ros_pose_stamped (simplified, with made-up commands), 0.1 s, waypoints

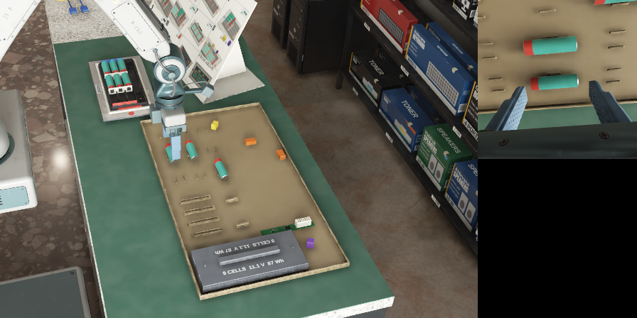R 492 -51 52, 1 0 -100, 0 -100 0, 75. Base. Camera 219 -1300 1105, 25 71 -65, 95 -30 4
pose: {position: {x: 0.4919, y: -0.0506, z: 0.0517}, orientation: {x: -1.000, y: 0.001, z: -0.004, w: 0.002}}
gripper: {position: 0.0748}
base: {forward: 0.0000, left: 0.0000, turn_left: 0.000}

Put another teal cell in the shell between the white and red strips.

pose: {position: {x: 0.4907, y: -0.0465, z: 0.0386}, orientation: {x: -1.000, y: 0.001, z: -0.003, w: 0.002}}
base: {forward: 0.0001, left: 0.0000, turn_left: 0.000}
